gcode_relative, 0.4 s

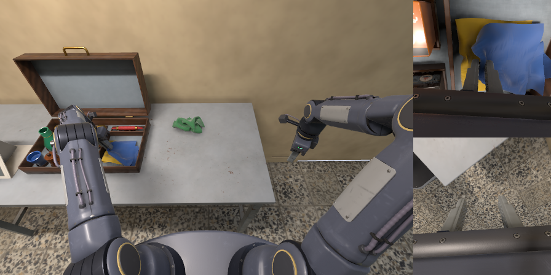R 449 -335 193, 0 0 -100, 87 -49 0, 50. L 579 481 52, 0 -26 -97, 0 -97 26, 9. Base. Head 0 52. Camera 49 1 800, 62 0 -79, 0 -100 0

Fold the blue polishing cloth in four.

T1 G91 G1 X3.3 Y16.8 Z-2.5 A2.9 B-1.0 C1.9 S49.5
T2 G91 G1 X-0.1 Y-21.8 Z32.2 A3.5 B0.0 C0.0 S5.4
